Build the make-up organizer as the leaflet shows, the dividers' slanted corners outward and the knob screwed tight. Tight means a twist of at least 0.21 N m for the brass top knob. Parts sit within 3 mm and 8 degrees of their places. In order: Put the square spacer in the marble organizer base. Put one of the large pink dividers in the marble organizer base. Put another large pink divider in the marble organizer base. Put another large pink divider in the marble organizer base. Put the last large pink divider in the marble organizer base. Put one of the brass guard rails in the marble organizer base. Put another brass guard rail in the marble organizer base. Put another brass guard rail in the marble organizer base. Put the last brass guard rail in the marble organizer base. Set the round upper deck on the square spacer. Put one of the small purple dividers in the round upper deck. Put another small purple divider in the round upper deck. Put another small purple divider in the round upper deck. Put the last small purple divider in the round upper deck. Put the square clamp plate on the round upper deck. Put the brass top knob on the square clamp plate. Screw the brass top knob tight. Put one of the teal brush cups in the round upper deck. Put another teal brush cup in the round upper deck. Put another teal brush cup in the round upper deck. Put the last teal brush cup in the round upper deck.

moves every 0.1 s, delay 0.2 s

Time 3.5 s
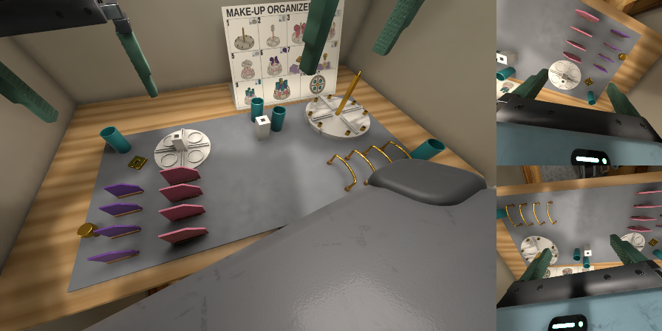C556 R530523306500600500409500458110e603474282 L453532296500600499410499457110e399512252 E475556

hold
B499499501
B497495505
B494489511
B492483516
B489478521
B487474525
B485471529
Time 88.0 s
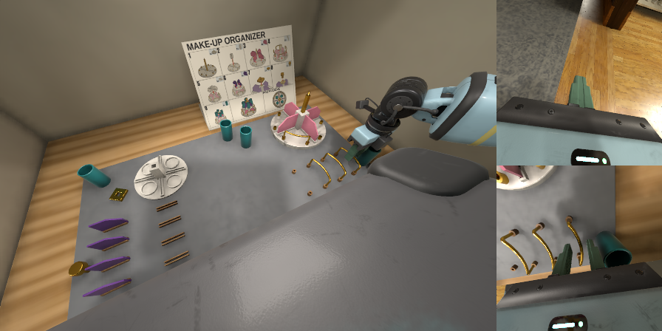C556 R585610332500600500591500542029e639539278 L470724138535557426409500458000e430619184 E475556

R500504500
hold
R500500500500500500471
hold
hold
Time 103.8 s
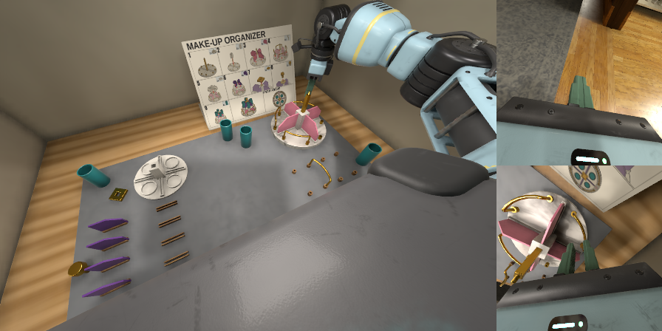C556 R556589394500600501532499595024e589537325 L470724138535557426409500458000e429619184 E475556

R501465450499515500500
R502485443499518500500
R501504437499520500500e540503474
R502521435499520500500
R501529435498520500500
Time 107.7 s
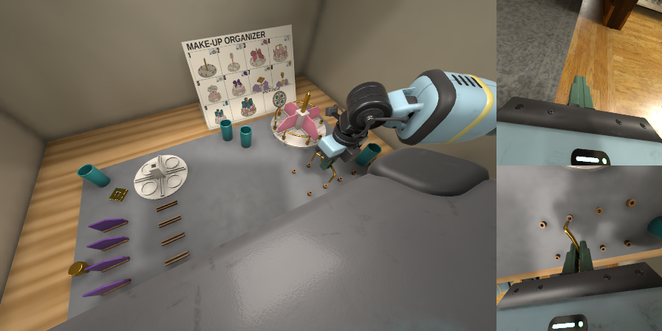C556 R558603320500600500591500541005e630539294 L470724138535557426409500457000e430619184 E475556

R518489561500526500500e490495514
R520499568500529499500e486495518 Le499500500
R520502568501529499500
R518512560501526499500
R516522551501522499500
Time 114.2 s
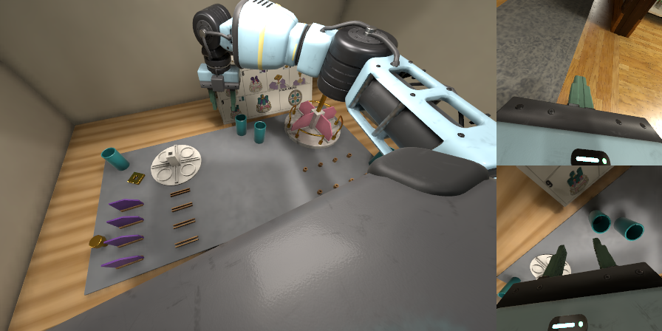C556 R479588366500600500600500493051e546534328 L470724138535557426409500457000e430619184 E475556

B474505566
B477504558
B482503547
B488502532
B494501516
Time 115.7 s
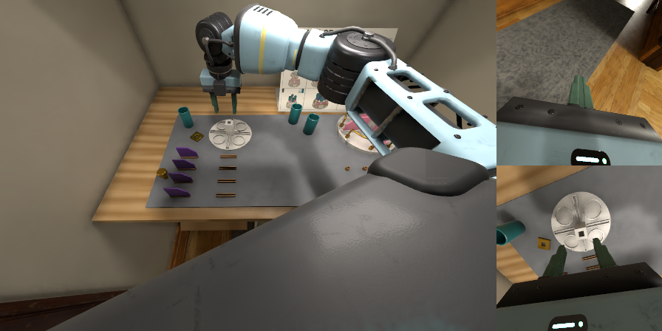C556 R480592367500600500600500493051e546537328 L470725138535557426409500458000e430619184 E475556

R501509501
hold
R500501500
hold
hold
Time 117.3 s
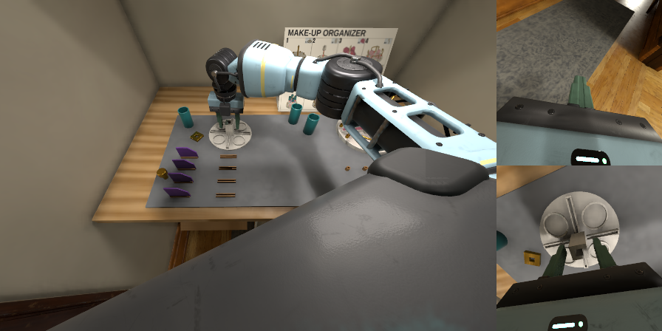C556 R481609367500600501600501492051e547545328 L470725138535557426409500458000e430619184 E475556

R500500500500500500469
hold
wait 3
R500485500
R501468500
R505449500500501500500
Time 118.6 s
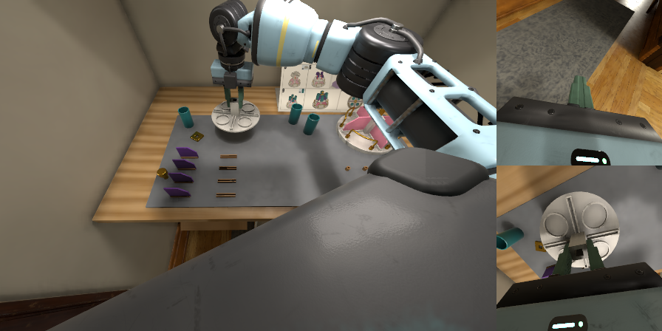C556 R491584367500600501598500483027e556534329 L470725138535557426409500458000e430619184 E475556

R567487500500520500500e558494490
R567488500500521499500e556494485
R567488500499521499500e552496482
R567488500499520500500
R567488500500520500500
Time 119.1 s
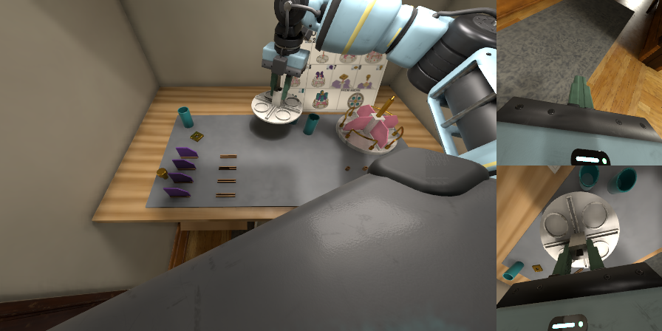C556 R526576368500600501585500447027e587530325 L470725138535557426409500458000e430619184 E475556

R566487501500520500500
R567487501499520500500
R566487501500520500500
R567487500500521499500
R566488500499520499500
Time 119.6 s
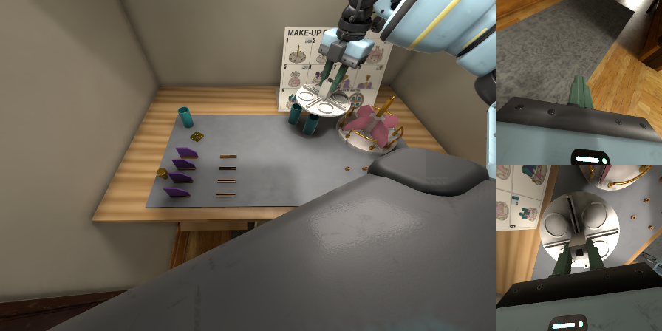C556 R563569368500600500559500420027e611530313 L470724138535557426409500458000e430619184 E475556

R566488501500520500500
R565487501500520500500
R562488500500519499500
R556491500500517499500
R543499500500513500500
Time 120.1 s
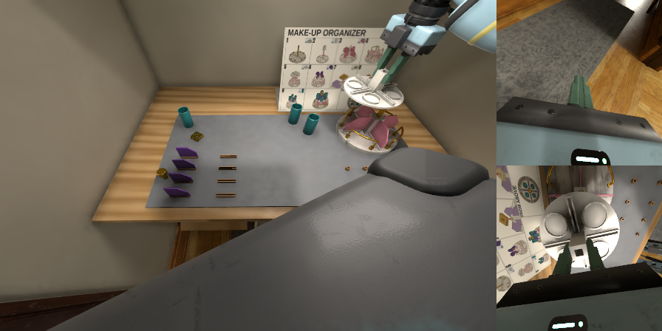C556 R598562369500600500525500403027e624532301 L470724138535557426409500457000e429619184 E475556

R530505500500509500500
R515508501500505499500
R504507501
R500504500
hold
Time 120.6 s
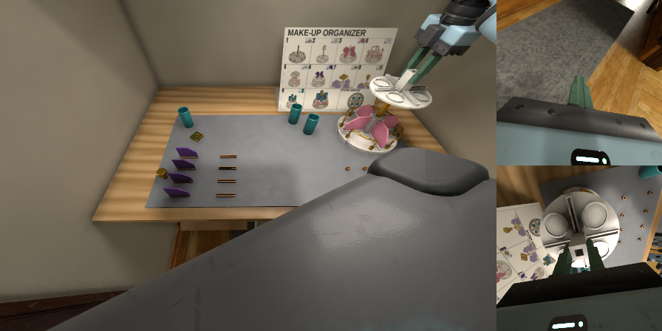C556 R615564369501600500507500400027e628533296 L470724138535557426409500457000e429619184 E475556

hold
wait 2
R499500501
R500503501
R500505501
R501505501
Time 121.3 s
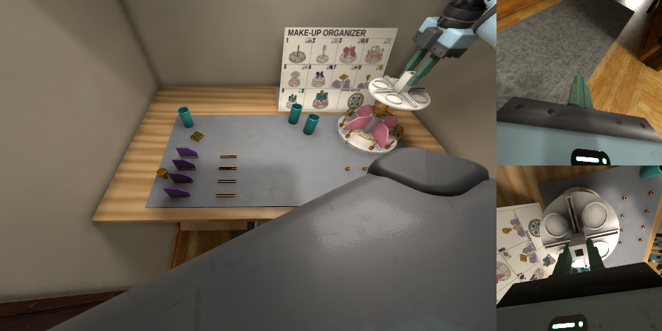C556 R615565369501600500507500400027e628533296 L470724138535557426409500457000e430619184 E475556

R500504500
R500504500
R500504500
R500505500
R500504500
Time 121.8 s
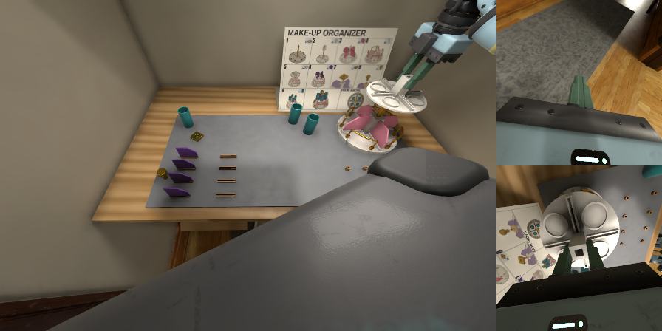C556 R616567369501600500507500400027e628534296 L470724138535557426409500457000e430619184 E475556

R500504500
R500504499
R500505499
R500505500
R500504500
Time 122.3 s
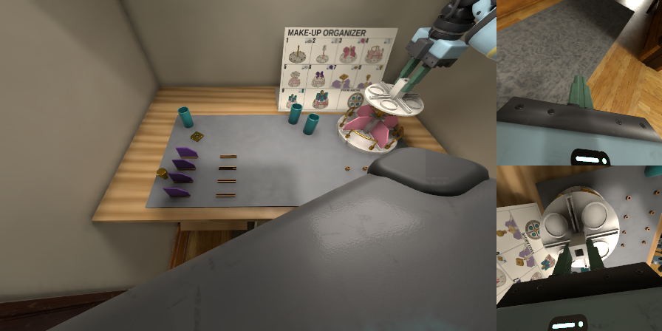C556 R616570369501600500507500400027e629534295 L470724138535557426409500458000e430619184 E475556

R501504500
R501503500
hold
hold
R500502500
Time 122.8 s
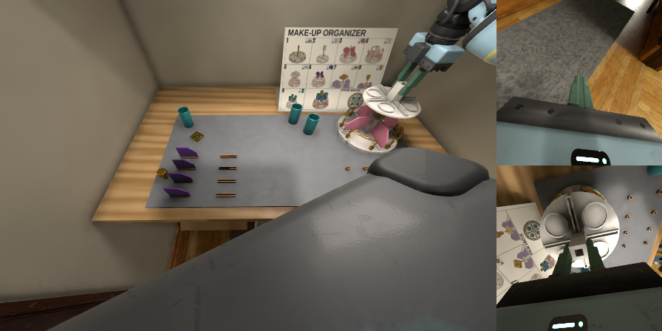C556 R616572369500600500507500400027e629535295 L470724138535557426409500457000e430619184 E475556

R500511500
R501520500
R501525500
R501526500
R501521500
R501514500
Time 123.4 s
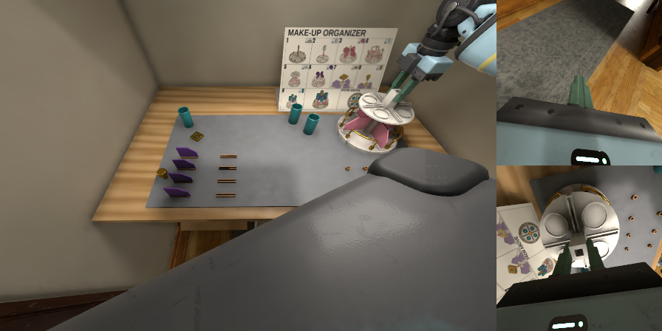C556 R616580369501600500507500400027e630536294 L470724138535557426409500458000e430619184 E475556

R501509500
R501507500
hold
hold
hold
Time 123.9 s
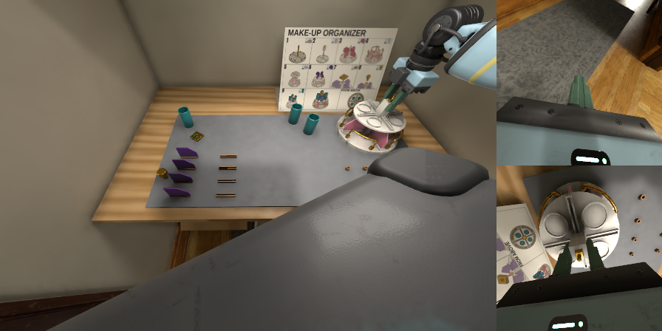C556 R616587369501600500507500400027e631537293 L470725138535557426409500458000e430619184 E475556

R500500501
hold
hold
hold
R500500500
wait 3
R500500500500500500511
hold
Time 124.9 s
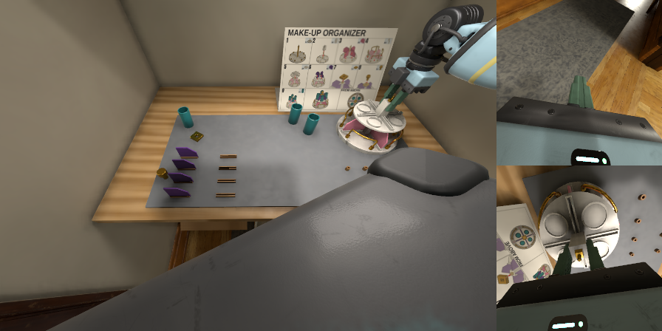C556 R616587369501600500507500400027e630537293 L470724138535557426409500458000e430619184 E475556

hold
hold
R500497500
R500486500
R498473499500499500500
R488460496500493500500
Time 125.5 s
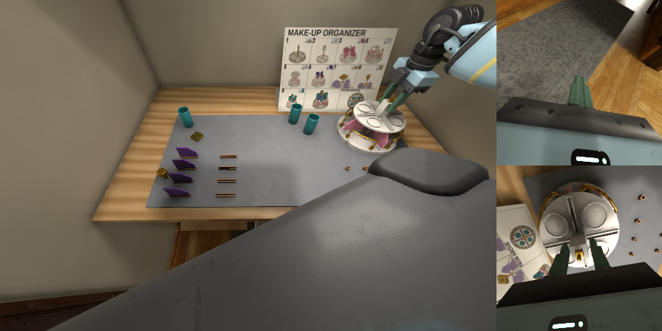C556 R616587369501600500507500400038e630537293 L470724138535557426409500457000e430619184 E475556

R474458491500486500490
R456476485500477500500
R442498482499470500500
R436508480499467500500
R436510480500467500500
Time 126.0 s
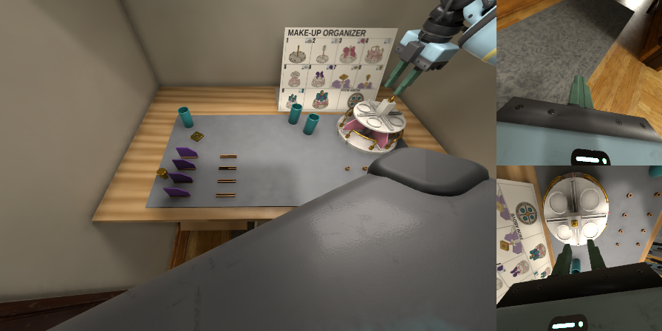C556 R605570365501600501527501404028e629535295 L470725138535557426409500458000e430619184 E475556

R437510479500467500500
R436510479499467500500e485499519
R436511479499467501500e482496521
R437510479500467501500
R437510479500467500500
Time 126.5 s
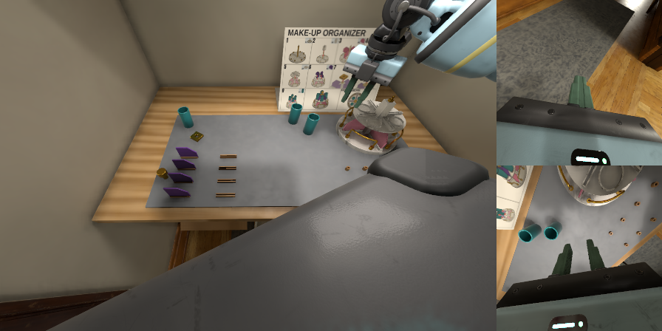C556 R570575354501600501578499437028e624535301 L470724138535557426409500457000e429619184 E475556

R436510479500467500500
R436510479499467500500
R436510479499467501500
R436509479500467501500e453500526
R437509479500467500500e448499524
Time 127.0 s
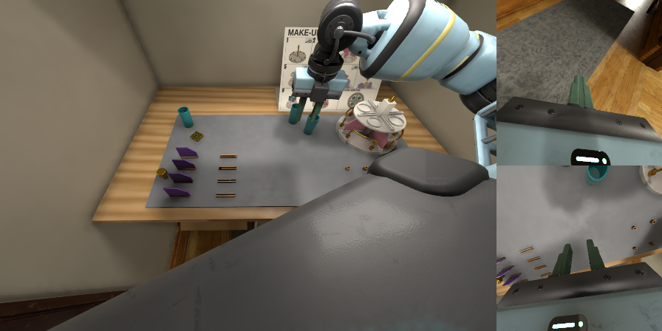C556 R536580343501600501600499495028e608535316 L470724138535557426409500457000e429619184 E475556

R437509480500467500500e444503521
R437510480500468501500e443504516
R437509480500468501500
R437509479500467500500
R437510479500467500500
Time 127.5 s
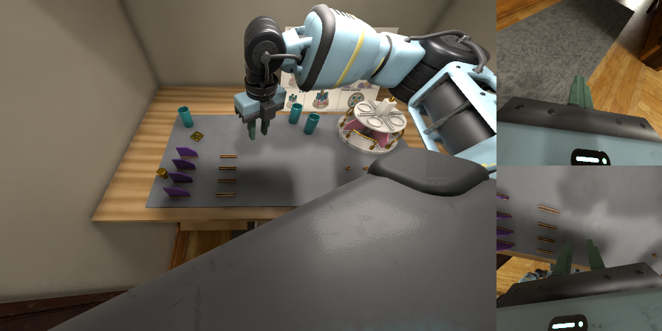C556 R502585331500600500584500554028e579536328 L470724138535557426409500458000e429619184 E475556

R437510479500467501500
R437510479500467501500
R440509481500469500500
R444511482500471500500
R452514485500475501500
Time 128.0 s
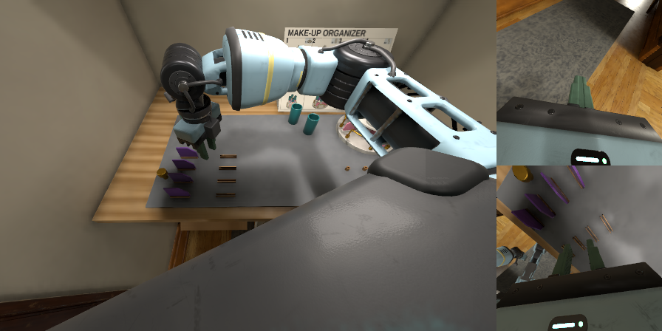C556 R468591320500600500537500593028e544539328 L470725138535557426409500457000e430619184 E475556

R468519490500484501500
R484521496501492501500
R494516500501497501500
R499509501
R500504501500500500500
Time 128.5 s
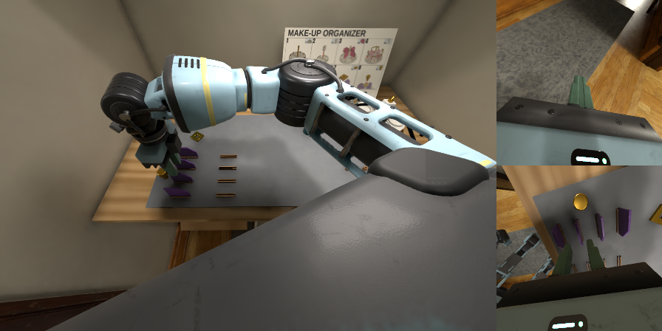C556 R447599313501600500499500600028e523543320 L470725138535557426409500457000e430619184 E475556

hold
hold
hold
hold
R501511501
R501521501
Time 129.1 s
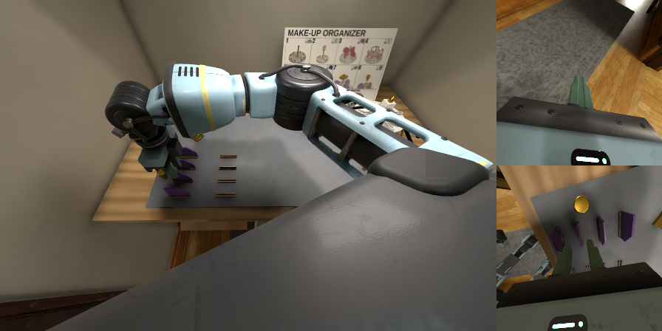C556 R446602313500600500499500600028e523545320 L470725138535557426409500457000e430619184 E475556

R500523501
R500518501
R500511500
hold
hold
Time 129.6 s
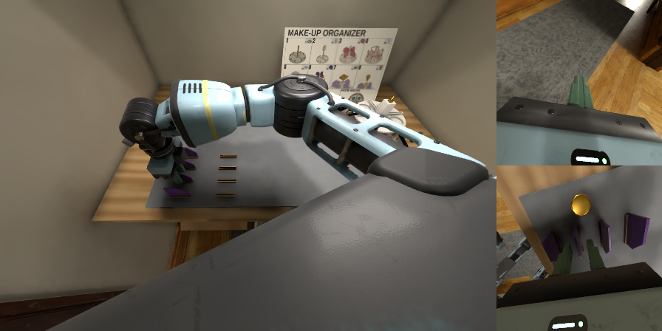C556 R447611313500600500498500600028e523549319 L470725138535557426409500458000e430619184 E475556

R500499500500501500472
hold
hold
hold
hold
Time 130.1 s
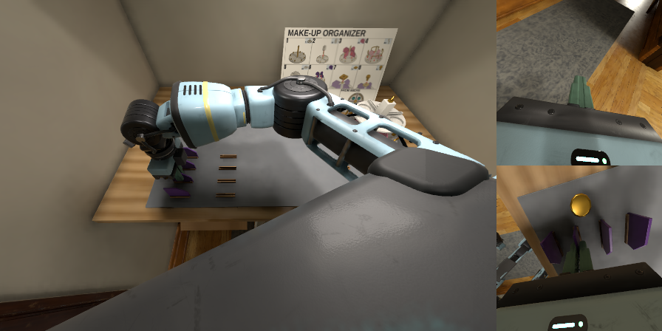C556 R446611313500600500499500600004e523550319 L470725138535557426409500457000e430619184 E475556

hold
R500485500
R501467500
R506450501500501501500
R514444503500503500500e515468509
R533453508500508500500
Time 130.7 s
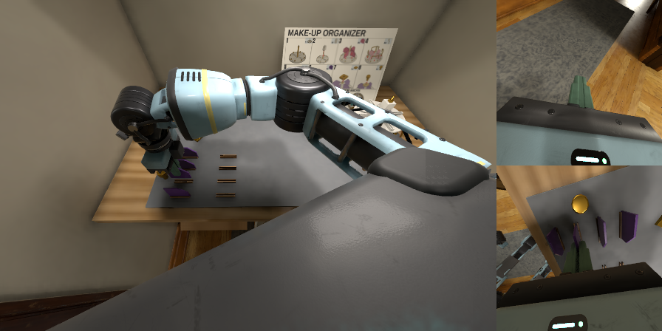C556 R447602313500600500500500600003e523546320 L470725138535557426409500458000e430619184 E475556

R552469513500513499500
R563480516499516499500
R567485516499517500500
R568488516499517499500
R566488516499517499500
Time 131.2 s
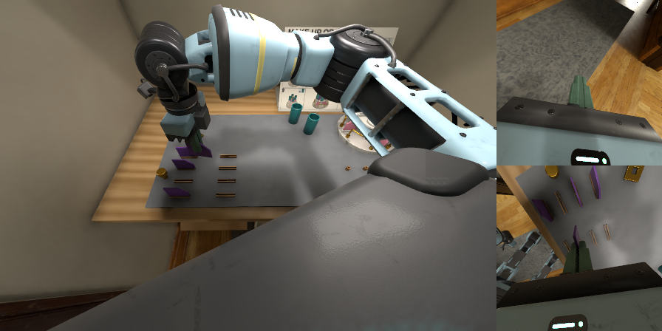C556 R470581319499600500520500598003e543534327 L470724138535557426409500458000e429619184 E475556

R566488516500517499500
R567488516500517499500e567493490
R567488516499517499500 Le502499500
R567488516499517500500
R567489516500517500500
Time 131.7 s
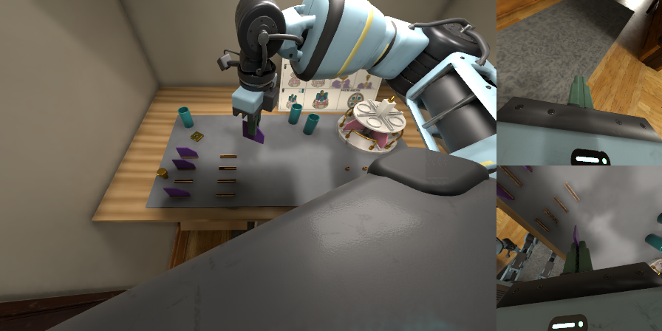C556 R506575328499600501549500587003e579533328 L470725138535557426409500458000e430619184 E475556

R566487516500517499500
R566488516500517499500
R565488516500516500500
R566488516500516500500
R567487516500517499500
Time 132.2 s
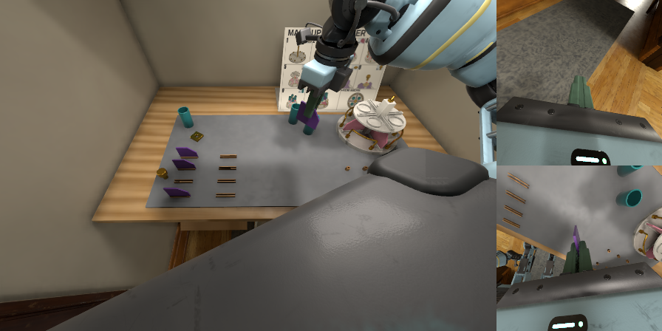C556 R541568337499600501574500567003e610533314 L470724138535557426409500458000e430619184 E475556

R565487516500517499500
R566487516500517500500
R565488516500517500500
R562489515500516499500
R544492511500511499500
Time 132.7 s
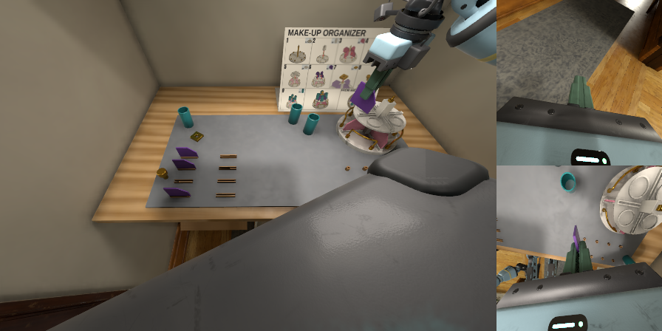C556 R577561345499600500591501541003e628534296 L470725138535557426409500458000e430619184 E475556

R525495507500506499500
R515497505500504499500
R513497504500503500500
R514497504500503500500
R515497504500504500500
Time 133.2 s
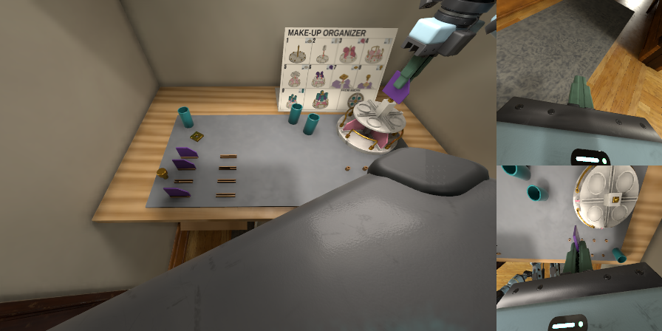C556 R596557350500600500597500526003e633534290 L470724138535557426409500458000e430619184 E475556

R515498504500504500500
R514498503500504499500
R518500504500505499500
R533509508500508500500
R542522511500510500500
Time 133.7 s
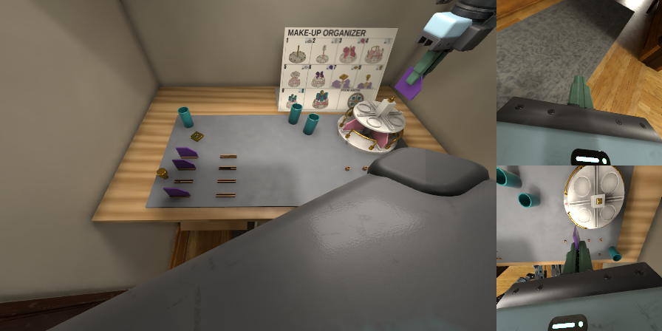C556 R604556352500600500598500519003e633534289 L470725138535557426409500457000e430619184 E475556

R530541508501508500500e508506485
R511553503e507511486 Le500500500
R501548500
R499543501
R500531500
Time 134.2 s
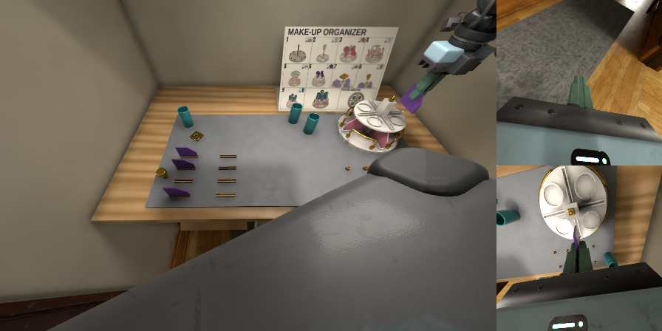C556 R617571355500600501600500507003e636536283 L470724138535557426409500458000e429619184 E475556

R500514500
R499505499
hold
hold
hold
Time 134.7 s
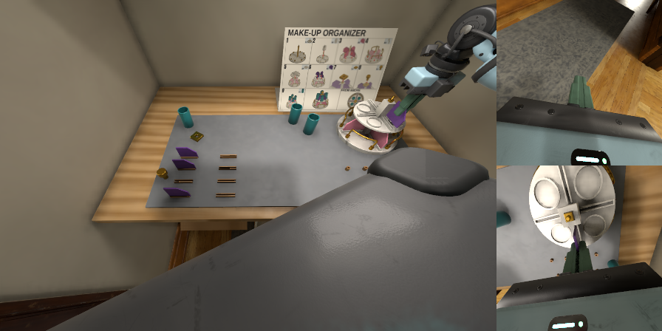C556 R617583355500600501600500507003e637538281 L470725138535557426409500458000e430619184 E475556

hold
R500500501
R500501502499500500500
R499503504
R499503505
R499503505
R500504503
R500505501
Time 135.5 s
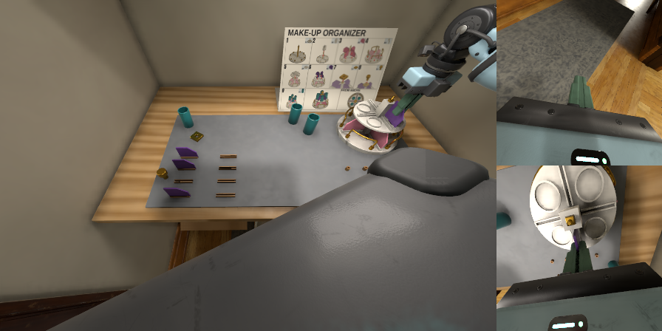C556 R617584357500600500600500507003e637538283 L470724138535557426409500458000e430619184 E475556

R500505500
R500505500
R500505500
R500505500
hold
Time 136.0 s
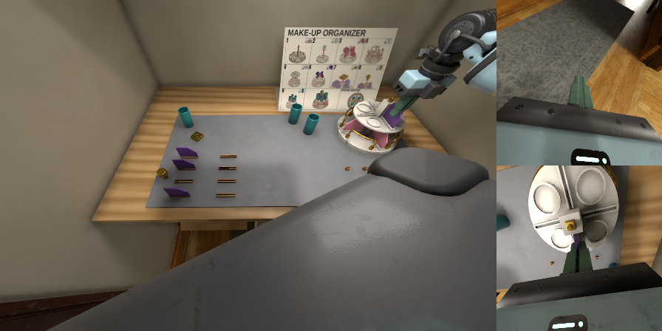C556 R617587357500600500600500507003e636538283 L470725138535557426409500457000e430619184 E475556

R500501500
hold
hold
R500500500499499500511
hold
R500500500500500500500
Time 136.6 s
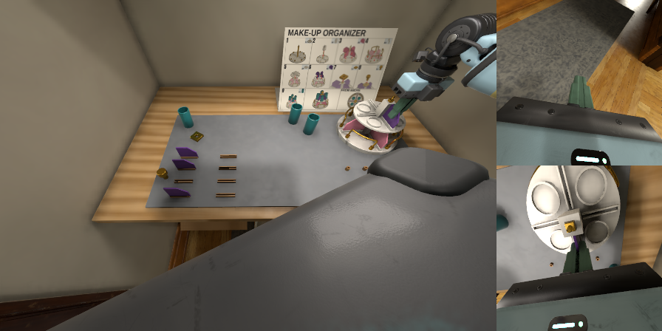C556 R617588357500600500600500507003e636538283 L470725138535557426409500458000e430619184 E475556

hold
R500496500
R500482500
R495468499500499500500
R480459497500495500500
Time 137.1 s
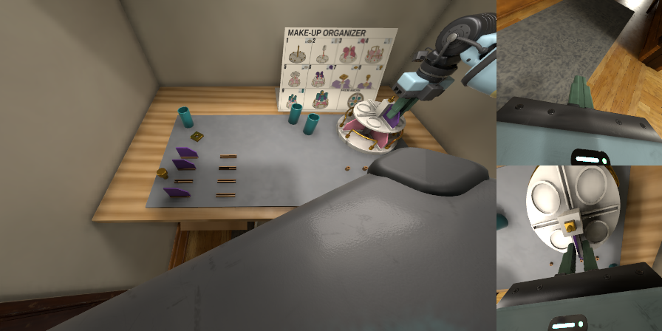C556 R617587357500600499600500508014e636538283 L470725138535557426409500458000e430619184 E475556

R463462493500491500514
R447482490500487499500
R437501489500484499500
R433510488500483500500
R432511487499483501500
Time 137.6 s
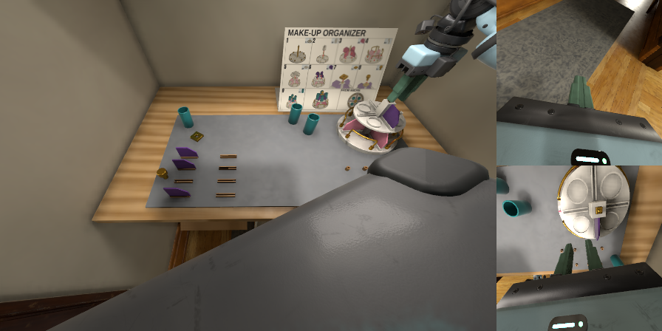C556 R602571355501600500598499520028e634536288 L470725138535557426409500458000e430619184 E475556

R432510487499482501500e481492526
R432510488500482501500e477490529 Le500500500
R432510488500483501500e472490532
R432510487499483500500
R432509487500483500500
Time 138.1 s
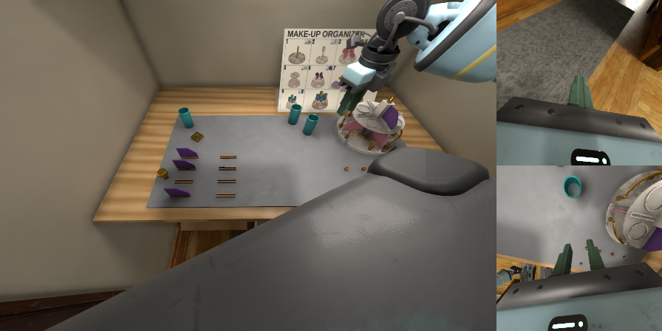C556 R566577348501600500586499551028e625533300 L470725138535557426410500457000e431619184 E475556

R432511488500483501500
R433510488500483501500e452495531
R433510488500483501500e446495529
R433509488500483500500e444496525
R432510487500483500500e441499521
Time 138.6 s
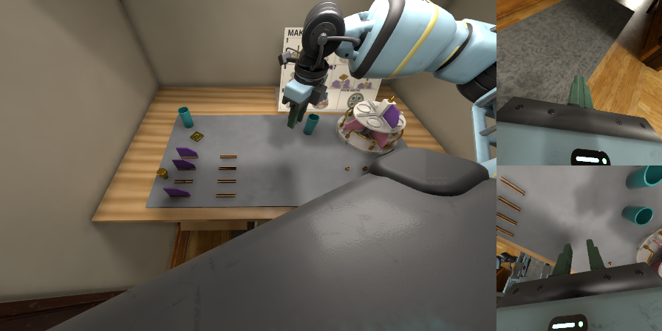C556 R529582341501600500566500575028e602530318 L470725138535557426409500457000e430619184 E475556

R432509488500483501500e438500516
R433510488500483501500
R433510488500483501500
R433510488501483501500
R433509488501483501500
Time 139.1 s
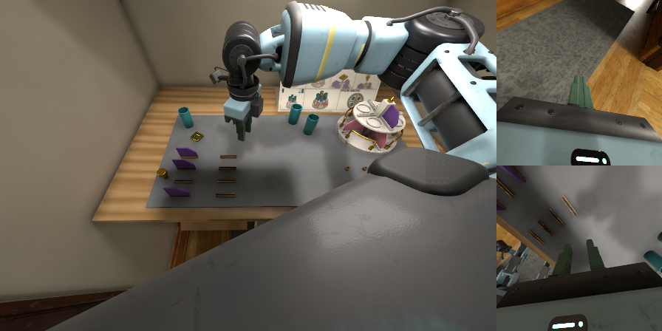C556 R493587334501600499539500592028e569529329 L470725138535557426410500457000e430619184 E475556

R433510488500483500500
R438512489500484500500
R446515491500486501500
R465519495501491501500
R481521498501495501500
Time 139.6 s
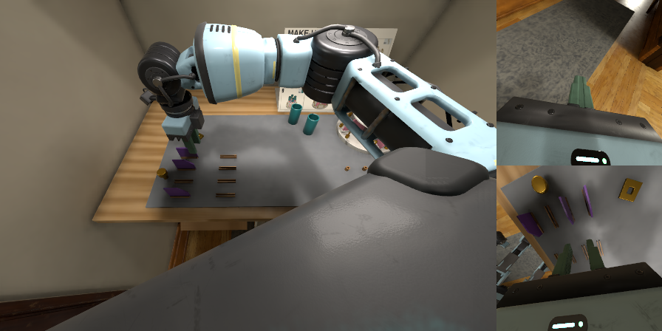C556 R457593327501600499508501600028e533534325 L470725138535557426409500457000e430619184 E475556

R493517501
R498510502
hold
R501501500
hold
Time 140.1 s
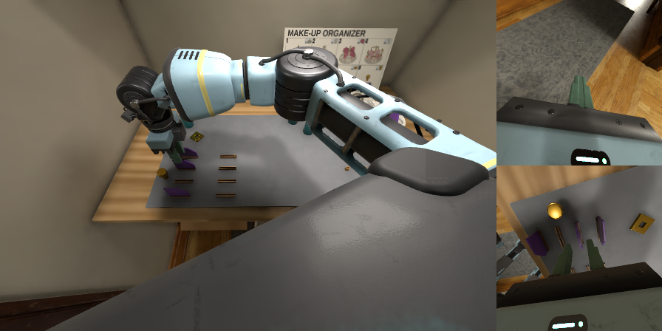C556 R446602326500600500499500600028e523539320 L470725138535557426409500457000e430619184 E475556

hold
hold
R500511501
R501521501
R501523500
